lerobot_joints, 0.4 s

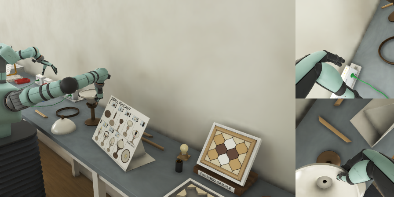R joints 107 80 -94 85 -83 98 -86, 535 -281 208, 9 81 -58, -18 -56 -81, 0, tips 13 35 105, 18 44 106, 4 46 105. L joints 81 93 -47 114 121 -82 45, 481 280 272, 0 0 -100, -91 42 0, 81, tips 13 11 103, 18 -89 104, 3 -90 105. Torso joints 227. Base. Camera -422 -1765 845, 65 67 -35, 72 -69 0
{"right_j1.pos": 107.3, "right_j2.pos": 79.7, "right_j3.pos": -94.5, "right_j4.pos": 84.6, "right_j5.pos": -83.1, "right_j6.pos": 97.7, "right_j7.pos": -85.8, "right_grip.pos": 0, "right_thumb_x.pos": 13.0, "right_thumb_y.pos": 35.1, "right_thumb_z.pos": 104.7, "right_index_x.pos": 18.2, "right_index_y.pos": 43.8, "right_index_z.pos": 106.0, "right_middle_x.pos": 3.8, "right_middle_y.pos": 45.8, "right_middle_z.pos": 104.9, "left_j1.pos": 81.1, "left_j2.pos": 93.2, "left_j3.pos": -46.7, "left_j4.pos": 113.9, "left_j5.pos": 121.4, "left_j6.pos": -82.2, "left_j7.pos": 44.5, "left_grip.pos": 100, "left_thumb_x.pos": 12.7, "left_thumb_y.pos": 10.8, "left_thumb_z.pos": 103.2, "left_index_x.pos": 18.2, "left_index_y.pos": -89.0, "left_index_z.pos": 104.3, "left_middle_x.pos": 3.5, "left_middle_y.pos": -89.6, "left_middle_z.pos": 105.5, "t1.pos": 226.9, "forward.pos": 0.0, "left.pos": 0.0, "turn_left.pos": 0.0}

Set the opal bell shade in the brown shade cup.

{"right_j1.pos": 105.9, "right_j2.pos": 79.6, "right_j3.pos": -94.3, "right_j4.pos": 84.9, "right_j5.pos": -82.6, "right_j6.pos": 96.4, "right_j7.pos": -85.6, "right_grip.pos": 0, "right_thumb_x.pos": 21.0, "right_thumb_y.pos": 73.1, "right_thumb_z.pos": 80.7, "right_index_x.pos": 14.2, "right_index_y.pos": 11.8, "right_index_z.pos": 86.0, "right_middle_x.pos": 4.4, "right_middle_y.pos": 33.0, "right_middle_z.pos": 97.4, "left_j1.pos": 81.0, "left_j2.pos": 93.2, "left_j3.pos": -46.7, "left_j4.pos": 114.0, "left_j5.pos": 121.5, "left_j6.pos": -82.2, "left_j7.pos": 44.5, "left_grip.pos": 100, "left_thumb_x.pos": 12.9, "left_thumb_y.pos": 10.8, "left_thumb_z.pos": 103.3, "left_index_x.pos": 18.2, "left_index_y.pos": -89.1, "left_index_z.pos": 104.6, "left_middle_x.pos": 3.6, "left_middle_y.pos": -89.2, "left_middle_z.pos": 105.4, "t1.pos": 227.0, "forward.pos": 0.0, "left.pos": -0.1, "turn_left.pos": 0.0}
